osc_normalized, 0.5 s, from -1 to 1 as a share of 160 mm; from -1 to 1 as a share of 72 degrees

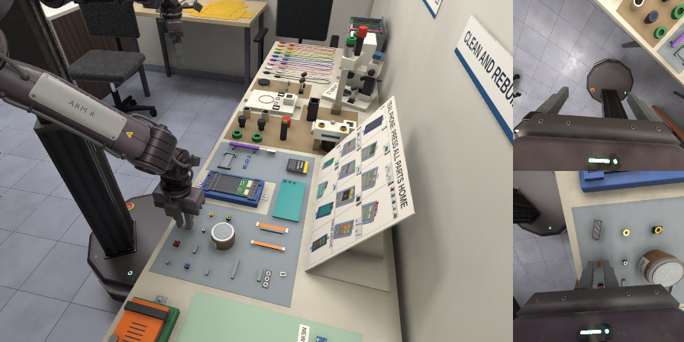R 184 -421 23, 0 0 -100, 85 -53 0, 17. L 268 148 237, 0 0 -100, 0 -100 0, 110. Base. Camera 200 -932 652, 24 70 -68, 95 -30 2

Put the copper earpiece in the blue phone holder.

[0.000, -0.003, -0.010, 0.002, 0.001, 0.001, 0.86, 0.000, 0.000, 0.000, 0.000, 0.000, 0.000, -1.00, 0.000, 0.000, 0.000]
